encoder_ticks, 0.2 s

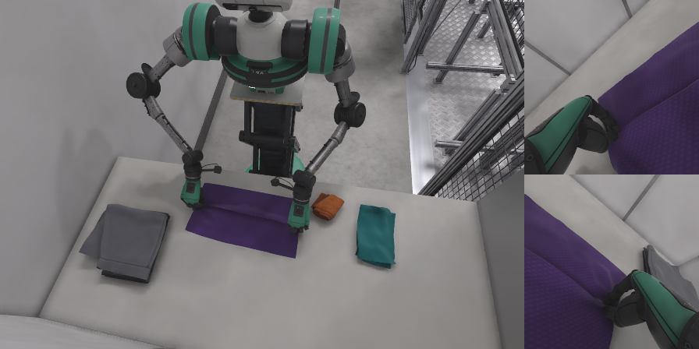R joints 39 55 -77 104 15 -52 76, 443 -210 856, 1 1 -100, 100 -5 1, 0, tips 15 36 125, 22 50 125, 9 51 125, -13 48 123, -28 49 109. L joints 6 25 -25 99 8 -59 29, 468 181 856, 1 1 -100, -100 3 -1, 0, tips 12 -40 123, 22 -48 125, 8 -52 126, -12 -47 122, -28 -49 109. Torso joints 404. Base. Camera 855 219 1950, -47 -16 -87, -20 98 -8
2492,2678,1170,3234,2213,1460,2913,0,15,36,125,22,50,125,9,51,125,-13,48,123,-28,49,109,2115,2335,1760,3171,2134,1377,2379,0,12,-40,123,22,-48,125,8,-52,126,-12,-47,122,-28,-49,109,404,0,0,2048

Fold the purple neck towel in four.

2491,2674,1169,3226,2211,1463,2913,0,20,77,103,18,27,114,5,40,119,-12,47,122,-28,50,109,2115,2333,1759,3163,2135,1381,2379,0,20,-75,104,19,-30,115,5,-39,119,-12,-47,122,-27,-49,109,404,0,0,2048
